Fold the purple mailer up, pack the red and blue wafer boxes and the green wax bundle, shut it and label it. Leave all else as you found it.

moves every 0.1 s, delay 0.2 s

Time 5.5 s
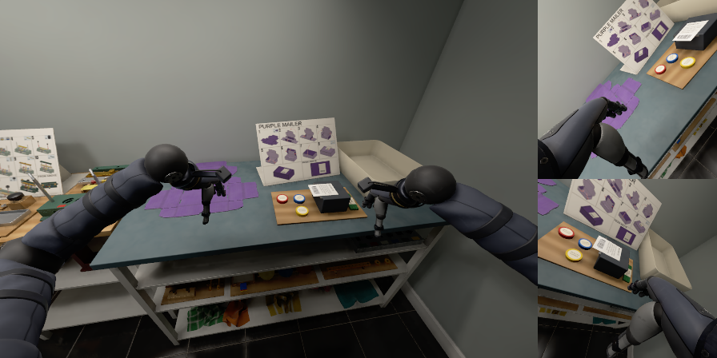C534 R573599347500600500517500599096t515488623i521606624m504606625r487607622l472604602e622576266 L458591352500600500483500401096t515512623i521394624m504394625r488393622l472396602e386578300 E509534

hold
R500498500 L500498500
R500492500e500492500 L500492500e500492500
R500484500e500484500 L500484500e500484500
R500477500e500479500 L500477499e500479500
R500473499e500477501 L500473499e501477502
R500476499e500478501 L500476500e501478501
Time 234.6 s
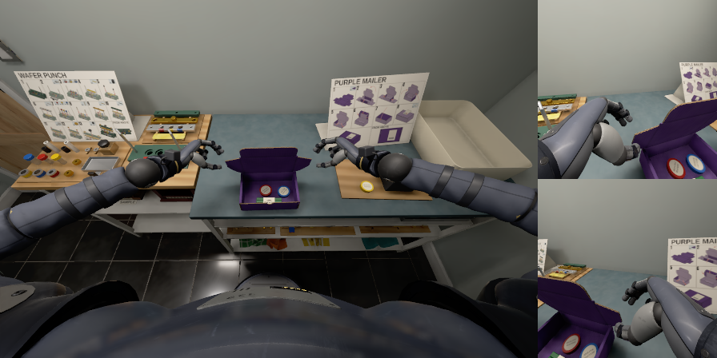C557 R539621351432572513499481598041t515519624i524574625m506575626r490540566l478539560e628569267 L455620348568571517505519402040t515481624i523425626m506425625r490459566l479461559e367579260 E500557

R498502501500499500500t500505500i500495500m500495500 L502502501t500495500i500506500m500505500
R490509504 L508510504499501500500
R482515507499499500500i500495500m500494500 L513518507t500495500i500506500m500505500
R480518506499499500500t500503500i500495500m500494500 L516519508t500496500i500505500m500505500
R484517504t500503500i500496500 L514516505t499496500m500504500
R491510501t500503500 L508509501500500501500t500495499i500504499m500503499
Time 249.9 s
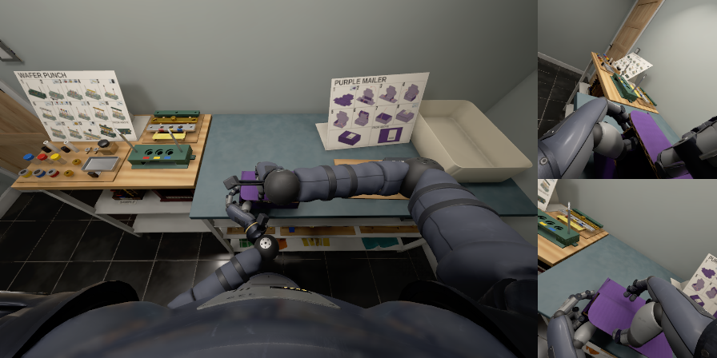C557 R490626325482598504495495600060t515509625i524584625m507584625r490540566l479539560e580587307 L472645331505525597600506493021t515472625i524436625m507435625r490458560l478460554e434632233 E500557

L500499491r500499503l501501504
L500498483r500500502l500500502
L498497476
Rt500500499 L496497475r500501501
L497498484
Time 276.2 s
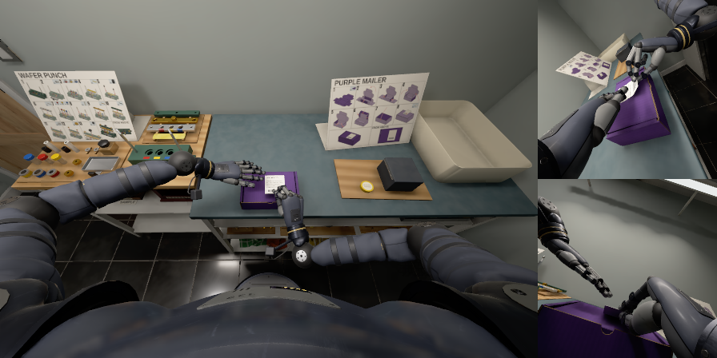C557 R504644329463543582509414550000t515538623i523549625m506551624r490543556l478542551e592611278 L473649337516599505407517468028t556396574i527360601m504347602r482355597l460378585e381586283 E500557

L508519497
L502521499
L498521500
R500500500500499500500 L498518499e503504500
L497513498500500501500i500498498
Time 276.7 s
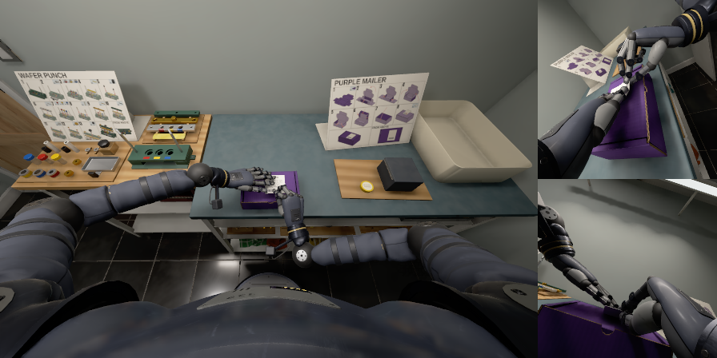C557 R504644330463544582509414550000t514538624i523549625m506551624r490543556l478542551e592611278 L479658336517598506409518464029t556396574i527358599m505346601r482355597l460378585e386592283 E500557

L498510498i500499499
Lr500501501
Lt500500501i500501500m500504505
Rt501505499i500501500m500498499 Lr500502503
Rt500502500m500499500 Li500502501m500505506
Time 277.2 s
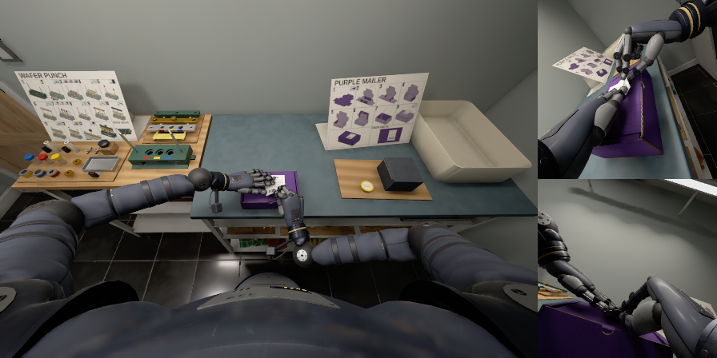C557 R504644330462543582508414550000t514538624i523549625m506551623r490543556l478542551e593610278 L479660336520598508409521464032t556396574i526354594m505344598r482354595l460378585e386592283 E500557

R500499501t500499500m500501500 Lt501501501i501502501m500506507
R500498501t500498500i500504501m500502500 Lt500501501i501502501m500506507
R500498501t500497499i500505501m500504500 Li501502501m500507508r501503503
Rt501497499i500507501m500505500 Li501501499
Rt501492500i501516502m500510501r500498504l501498503 Li501500499m500507508
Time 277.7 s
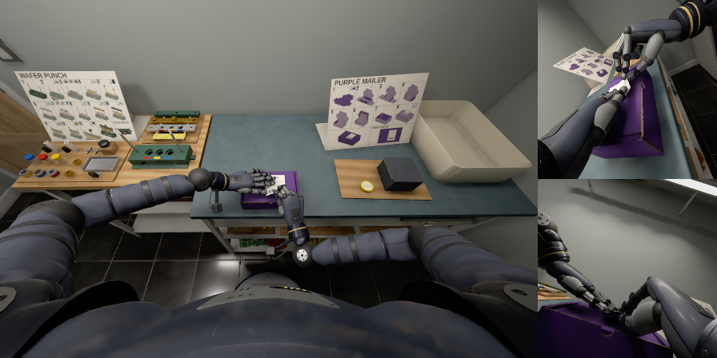C557 R504644330462543582508414550001t513534624i522548625m506553624r490543556l478542551e593610278 L479660336520598508409522464031t555396575i526355596m504345600r482354597l460378585e386592283 E500557

Rt502491500m500509501l500499503 Lt501500500i501499497m499508508
Rt503492500i501511499m500507501r500498507l501498505 Li501499497m499508509r500503503
Rt503495500i501505499m500503501r500499504l500499503 Li501498495
R500499499i501502499r500500504 Li501498495m500509509
Rt503498501r500500502l500500502 Li501497493m500509510r500503504
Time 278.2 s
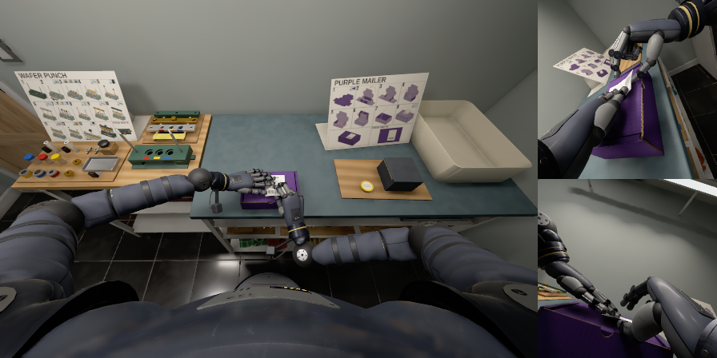C557 R504643330462543582508414549024t514524624i523564626m506563625r490541562l479540556e593610278 L479660336520598509409522464031t556396575i527355595m504345600r482355597l460378585e386592283 E500557

R500499497r500500502
R501499495t503499501r500500502 Li501499497m499510511
R502499493t503500500l500500502 Li500501503
R504499489t503501500r500499501 Li499505508r500504504
R506499485t502502500 Li499503505m498511511
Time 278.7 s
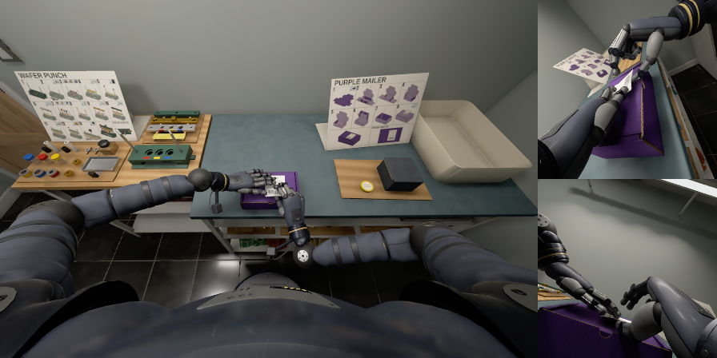C557 R505643329462543582508413549026t516523625i524565625m506564625r490541565l478540558e594610277 L479660336520598509409522465033t556396575i528352590m506345600r483354597l460378585e386592282 E500557

R508500483t501502500l501499501 Li499503503r499504504
R508499484t500503500e507498495 Lm495512512
R507496487t498504500 Li500501501
R505494492t498504500 Lm495512512
R502497496
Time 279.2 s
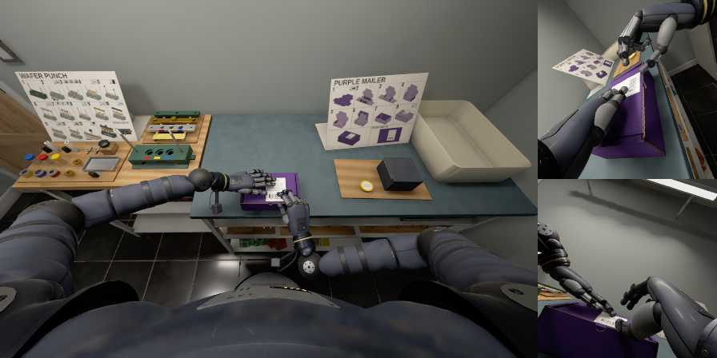C557 R508642321462543582508414550023t517526625i524565625m506564625r490540566l479539560e597609275 L480660336520598509409522465030t556396575i527357596m507346601r483356598l460378585e386592283 E500557

R500499500 Lm494512512
hold
Lm494512512r499502503
Lm494513512
Lm493513513
R500501502
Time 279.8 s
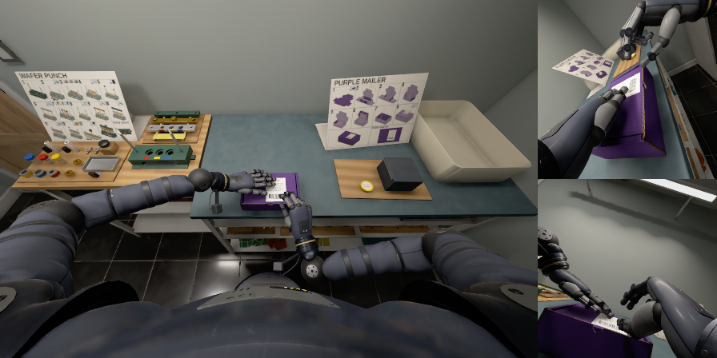C557 R509641319462543582508414550020t515529625i524565625m506564625r490540566l479539560e598609274 L480660336520598509409522466030t556396575i527357597m506346601r482355598l460378585e386592283 E500557

Lr500503504
R499501502
Lm494514513r501504504
Lr501505505
R501500503499500500500
R505499509493499498500 Lm493513512r501501501
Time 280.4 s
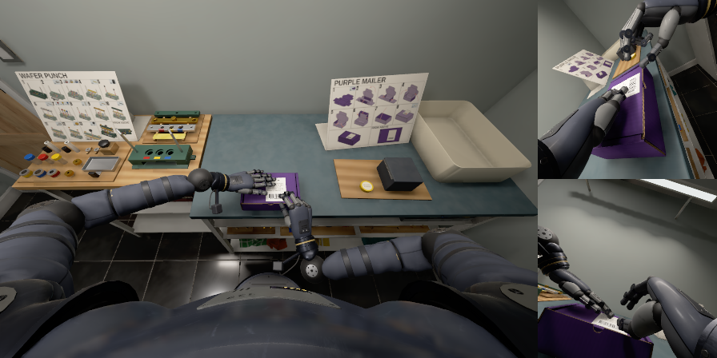C557 R509641320462543582508414550020t515529625i524565625m506564625r490540566l479539560e598609274 L480660336520597509409522466030t556396575i527357597m505346602r482356599l460378585e386592283 E500557

R510499516486497495500 Lm493513512
R513498519483495494500 Lr501501500
R513498520483495495500e523471509 Lr501501500
R512500519485495496500e519472509
R511503517487496496500
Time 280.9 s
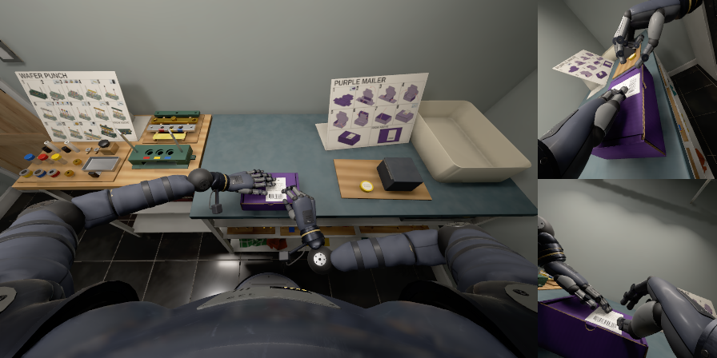C557 R513641325462561570500425566020t515529625i524565625m506564625r490540566l479539560e607599277 L480660336520598509409522466030t556396575i527357597m505346602r482356598l460378585e386592283 E500557

R509508515492498497500 Lr501500501
R507512513
R505513508499500500500
R502510504 Lm494514513
L495508504
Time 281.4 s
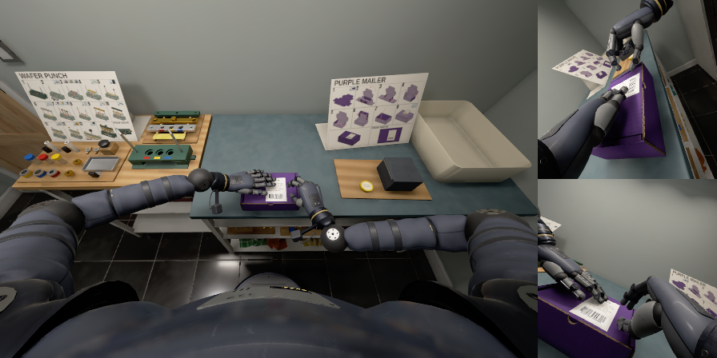C557 R518644332462572558494436576020t515529625i524565625m506564625r490540566l479539560e611593279 L480660335520598509409522466030t556396575i527357597m504346601r483355598l460378585e386592283 E500557

L495508506
Rt499497500 L495508508m494515514
L496507510m493515514
Rt499496500 L496507509
R500502501 L496508507
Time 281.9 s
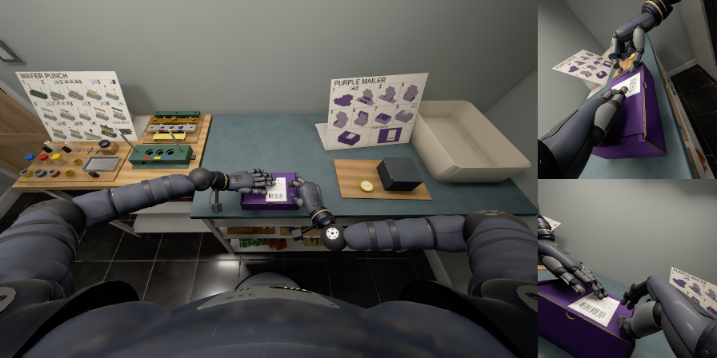C557 R518646333462572557494436577017t516532624i524565625m506564625r490540566l479539560e611593279 L480660337520597509409522466030t556396575i527357597m505346601r483355598l460378585e386592284 E500557

Rt499495501 L496508506
Rt498494501 Lr499501500
Rt498494502
hold
Rt499489502i500504500m500504500 L497507503r499500500
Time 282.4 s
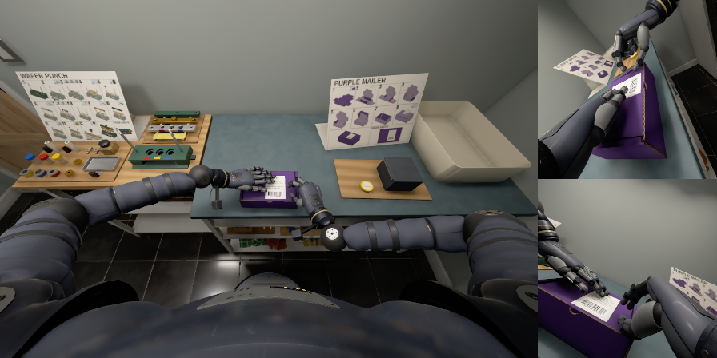C557 R518646333462572558494436576017t515532623i524565625m506564625r490540566l479539560e611594279 L480660339520597509409522466030t556396575i527357597m505346602r483356598l460378585e387592285 E500557

R501499502t499478501i500512500m500513500 L498501503
R501494502t499467499i500519500m500520500 L499493504r500499500
R506486498t499466498 L499489504
R511478495t499469497e514484495 L499488501m496511509
R517479496t500479497e517480493 L503491486m498506505
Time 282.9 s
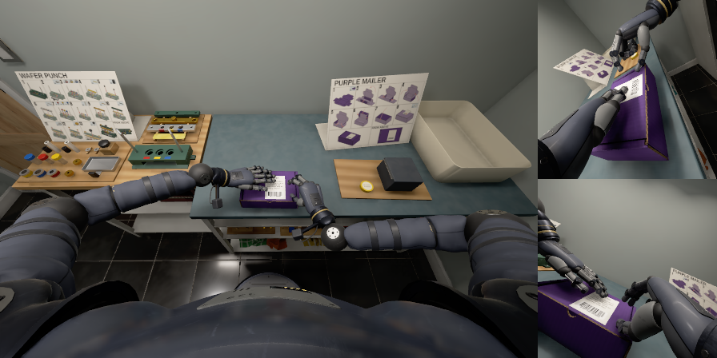C557 R518643332462572557494436577047t516517624i524579626m506580625r490540566l479539560e613592277 L480657339519598508408521465026t556396575i527357597m501353609r482355597l460378585e387591285 E500557

R522484500t500495499e518480490 L508495469m498503502
R524488502t500512502e518481487 L512498459m499499499e496517479
R525489503t500515503e517480485 L512499461m505490492e499525472
R533486505t500513502e520474480 L507504475m507488489e502520478
R543483506e524467472 L502510491m506491492e504513488
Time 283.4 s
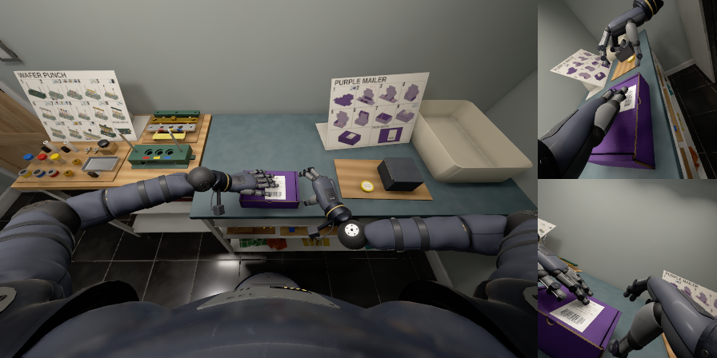C557 R528635331462573557493436577073t515496623i524584625m506585625r490540566l479539560e620583273 L483654328517598507408518464023t556396575i527357597m497360614r482355597l460378585e385593280 E500557

R548481507e524464467 L501515499m502495494e506512492
R546481506 L501517500e507514491
R530488503 L500508500e505511492
R511496501 L499497500r500500499e502506494
L499489500r500501501e501504496
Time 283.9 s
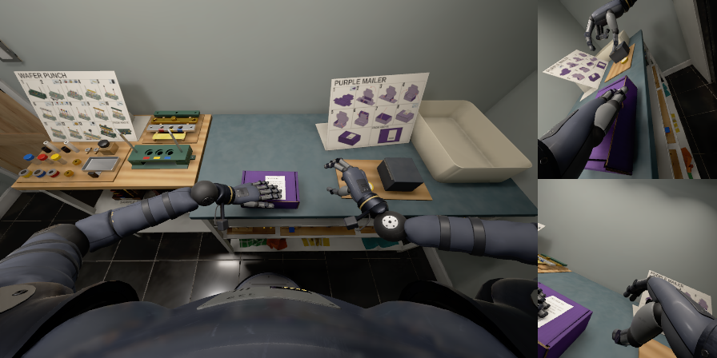C557 R550626334462573557494436577061t515509625i524584625m506585625r490540566l479539560e631566258 L485659322517598506408518464030t556396575i527357597m504346601r483355597l460378585e387602272 E500557

L498484501e500504494
L484487500e493501486
R500499499 L470494498e484493481
L475503498
L489510499
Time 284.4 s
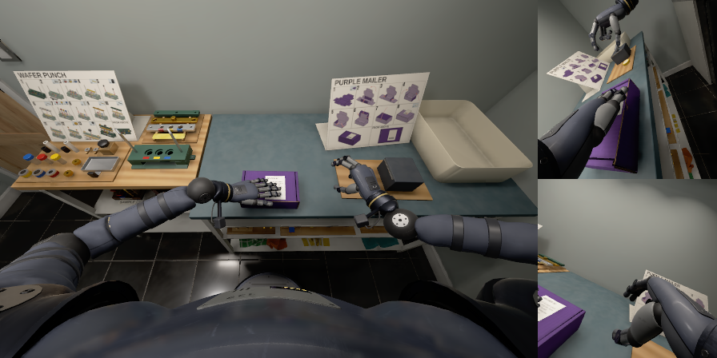C557 R552625335462573557494436577061t515509625i524584625m506585625r490540566l479539560e632564256 L480654321517598506408518464030t556396575i527357597m504347602r483355598l460378585e383603265 E500557

L498516501
L501517501
L501508500
L500496499
L500488499
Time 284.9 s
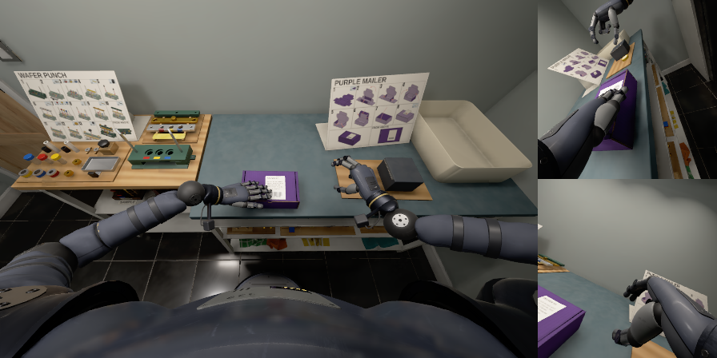C557 R553625334462573557494436577061t515509625i524584625m506585625r490540566l479539560e632564256 L475659321517598506408518464030t556396575i527357597m504345600r483355597l460378585e383603263 E500557

L499482501m501501502
L489477502
L478472503
L464475505e475470495
L454481507e474466491
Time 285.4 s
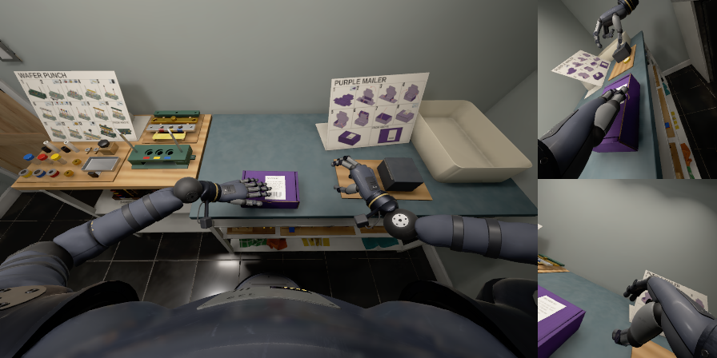C557 R553625334462573557494436577061t515509625i524584625m506585625r490540566l479539560e632564256 L472651322516598507408518464030t556396575i527357597m505346602r482355598l460378585e378598263 E500557

L450485508
L450485508
L451486508
L453486508
L469491505
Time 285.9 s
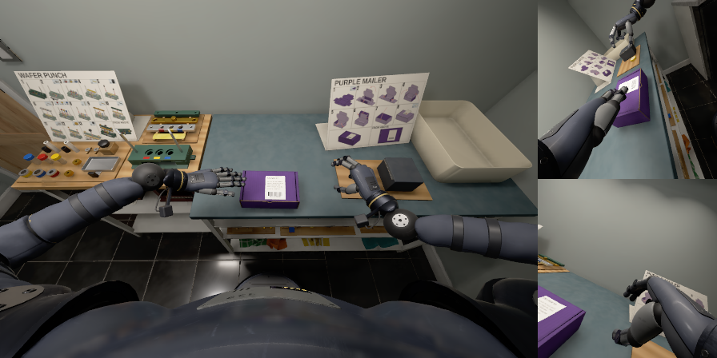C557 R553625335462573557494436577061t515509625i524584625m506585625r490540566l479539560e633564256 L450642325517598507408518464030t556396575i527357597m505347602r482355598l460378585e368584257 E500557

hold
L499500500
hold
hold
hold
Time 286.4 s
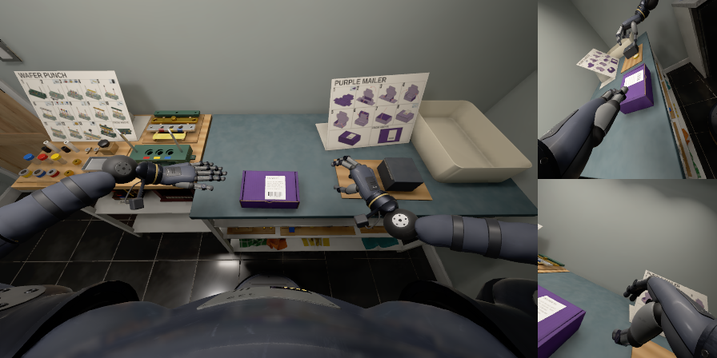C557 R553625335462573557494436577061t515509625i524584625m506585625r490540566l479539560e633564256 L437638327517598506408518464030t556396575i527357597m505347602r482355598l460378585e365577254 E500557

hold
R500499499
hold
R500500499
hold
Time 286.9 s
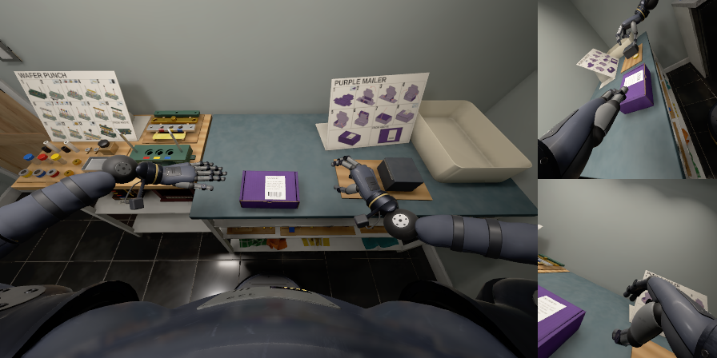C557 R553625334462573557494436577061t515509625i524584625m506585625r490540566l479539560e633564256 L437638327516598506408518464030t556396575i527357597m505347602r482355598l460378585e364577254 E500557

hold
L518505503
L537511506
L546513508
L545512508
L544512507
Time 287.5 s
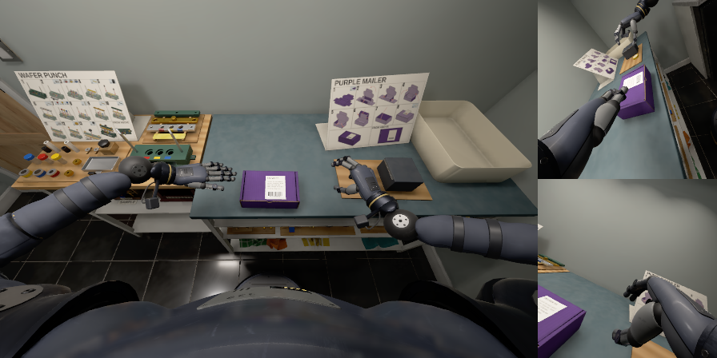C557 R553625334462573557494436577061t515509625i524584625m506585625r490540566l479539560e633564256 L447641329517598506408518464030t556396575i527357597m505347602r482355598l460378585e368582258 E500557

L544512507
L544512507
L543512507
L540514506
L535516506
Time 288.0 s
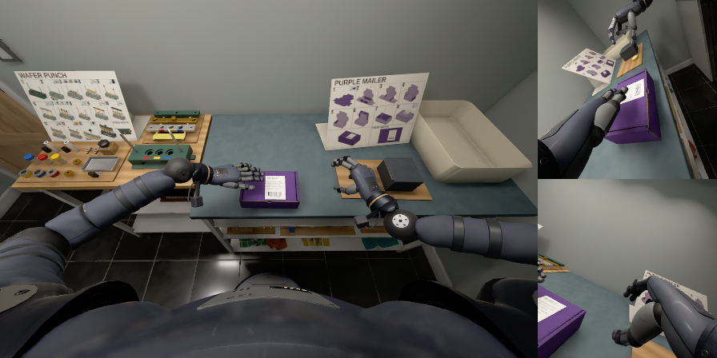C557 R553625334462573557494436577061t515509625i524584625m506585625r490540566l479539560e633564256 L473648333516598506408517464030t556396575i527357597m505347602r482355598l460378585e384599271 E500557

L526518504
L517520503e516510507
L508521501
L502517501
L499507499
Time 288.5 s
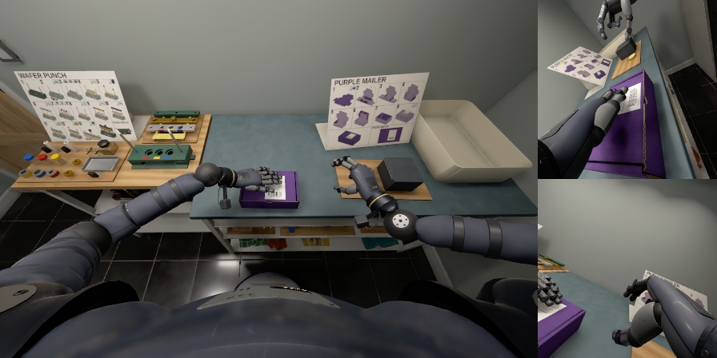C557 R553625334462573557494436577061t515509625i524584625m506585625r490540566l479539560e633564256 L486658336516598506408518464030t556396575i527357597m505346602r482355598l460378585e395606276 E500557

L499497499m499503503
L500489500499500502500
L497484500
L478487500
L460495500
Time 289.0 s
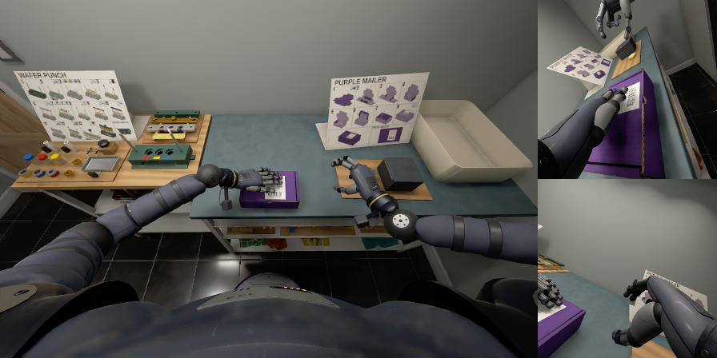C557 R552625334462573557494436577061t515509625i524584625m506585625r490540566l479539560e632564255 L486655335516598506408517464029t556396575i527357597m504347602r482355598l460378585e394606276 E500557

L468503500
L488510500
L499516501
L502517501
L501507500
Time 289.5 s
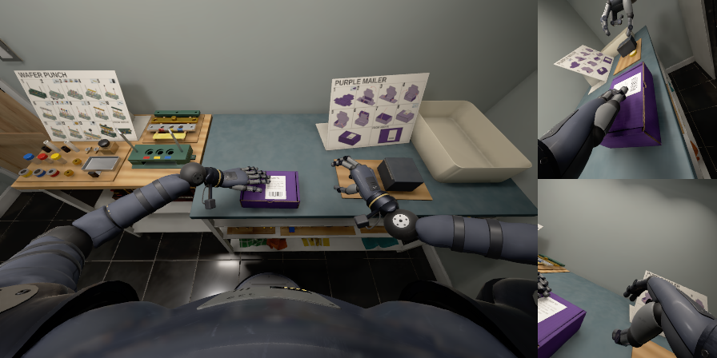C557 R553625334462573557494436577061t515509625i524584625m506585625r490540566l479539560e633564256 L474658336516598506408517464030t556396575i527357597m504347602r482355598l460378585e388603272 E500557

L500497498m500502503
L500489499e497493505
L498482501m501503503
L491476500m501501501
L483473497
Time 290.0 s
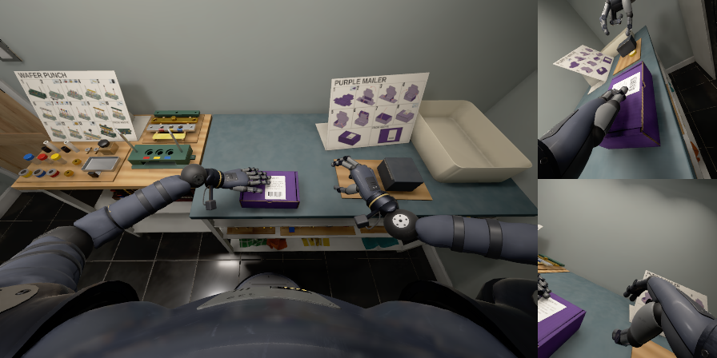C557 R553625334462573557494436577061t515509625i524584625m506585625r490540566l479539560e633564256 L475656336516598507408518464030t556396575i527357597m504346602r482355598l460378585e387603272 E500557

L471477496m500499499
L461483495
L457487495
L457487495
L458487495
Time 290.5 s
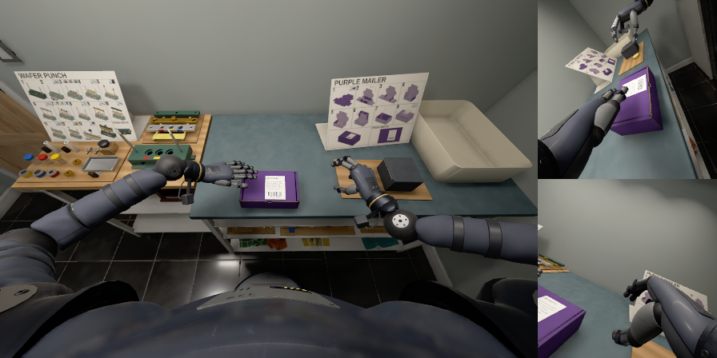C557 R553625334462573557494436577061t515509625i524584625m506585625r490540566l479539560e633564256 L460645334516598507408517464030t556396575i527357597m505347602r482355598l460378585e378594268 E500557

L458487495
L458488495
L460488496
L475492497
hold
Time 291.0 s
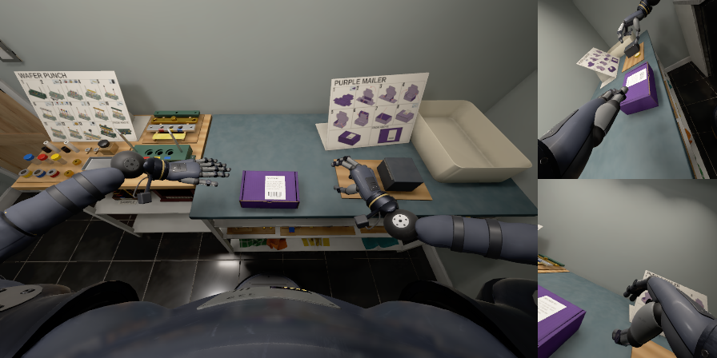C557 R553625334462573557494436577061t515509625i524584625m506585625r490540566l479539560e632564256 L437638331516598507408517464030t556396575i527357597m505347602r482355598l460378585e367581257 E500557

L500501500
hold
hold
hold
hold
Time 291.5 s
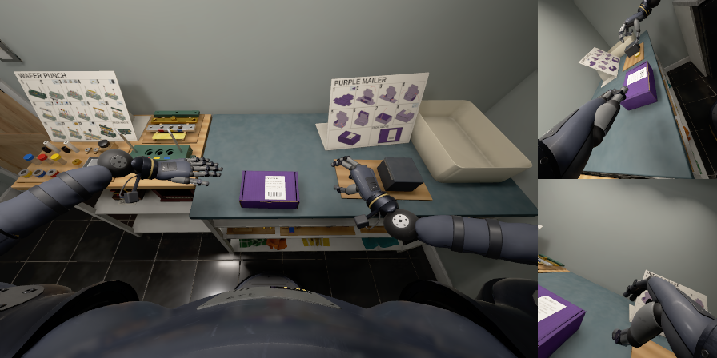C557 R553625334462573557494436577061t515509625i524584625m506585625r490540566l479539560e632564256 L433637331516599506408517464030t556396575i527357597m505347602r482355598l460378585e365577255 E500557

hold
hold
hold
hold
hold
